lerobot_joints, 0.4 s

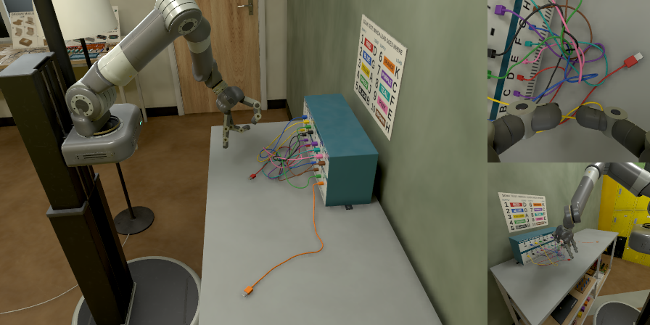R joints 12 49 57 125 100 -82 130, 563 180 183, 58 -28 -77, -81 -18 -55, 13, tips 0 -19 158, 30 125 157, 0 17 160, -30 125 157. Torso joints 889. Base. Camera 477 -1133 893, 3 83 -55, 100 -7 -5
{"j1.pos": 11.9, "j2.pos": 48.9, "j3.pos": 57.0, "j4.pos": 125.2, "j5.pos": 100.4, "j6.pos": -81.9, "j7.pos": 129.9, "grip.pos": 9, "thumb_x.pos": 0.0, "thumb_y.pos": -19.3, "thumb_z.pos": 158.1, "index_x.pos": 30.3, "index_y.pos": 124.7, "index_z.pos": 156.9, "middle_x.pos": 0.0, "middle_y.pos": 17.1, "middle_z.pos": 160.0, "ring_x.pos": -30.3, "ring_y.pos": 125.2, "ring_z.pos": 156.6, "t1.pos": 889.5, "forward.pos": 0.0, "left.pos": 0.0, "turn_left.pos": 0.0}

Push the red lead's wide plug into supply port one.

{"j1.pos": 9.2, "j2.pos": 51.5, "j3.pos": 53.4, "j4.pos": 119.7, "j5.pos": 113.6, "j6.pos": -84.4, "j7.pos": 137.6, "grip.pos": 9, "thumb_x.pos": 0.0, "thumb_y.pos": -19.3, "thumb_z.pos": 158.2, "index_x.pos": 30.3, "index_y.pos": 124.2, "index_z.pos": 157.3, "middle_x.pos": 0.0, "middle_y.pos": 17.6, "middle_z.pos": 160.0, "ring_x.pos": -30.3, "ring_y.pos": 125.3, "ring_z.pos": 156.5, "t1.pos": 889.2, "forward.pos": 0.2, "left.pos": 0.0, "turn_left.pos": 0.0}
